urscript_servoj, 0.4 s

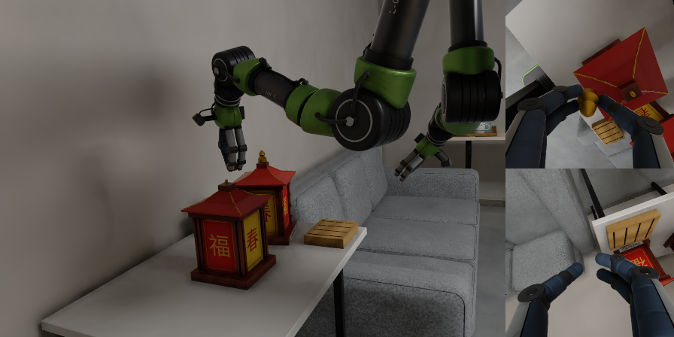R joints 80 -28 111 23 -41 -152, 246 -485 979, 65 -2 -76, 20 97 15, 16, tips 0 -17 145, 12 16 147, -12 16 147. L joints -19 13 102 13 -77 162, 560 28 1114, 0 0 -100, 79 -62 0, 19, tips 0 18 145, 12 -17 146, -12 -19 146. Torso joints 841. Base. Camera 36 901 1299, 46 -86 -19, -89 -46 -8
servoj([1.3936, -0.4824, 1.9438, 0.4000, -0.7070, -2.6581]) # right
rq_move(223) # right
set_thumb([0.000, -0.017, 0.145]) # right
set_index([0.012, 0.016, 0.147]) # right
set_middle([-0.012, 0.016, 0.147]) # right
servoj([-0.3359, 0.2325, 1.7748, 0.2188, -1.3390, 2.8343]) # left
rq_move(216) # left
set_thumb([0.000, 0.018, 0.145]) # left
set_index([0.012, -0.017, 0.146]) # left
set_middle([-0.012, -0.019, 0.146]) # left
set_torso([0.841])
set_base([0.000, 0.000, 0.0000])

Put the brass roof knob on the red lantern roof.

servoj([1.3919, -0.4827, 1.9440, 0.3986, -0.7061, -2.6566]) # right
servoj([-0.4004, 0.3917, 1.5253, 0.1898, -1.2346, 2.8654]) # left
rq_move(247) # left
set_thumb([0.000, 0.012, 0.143]) # left
set_index([0.012, -0.012, 0.144]) # left
set_middle([-0.012, -0.013, 0.144]) # left
set_base([0.000, 0.000, -0.0001])
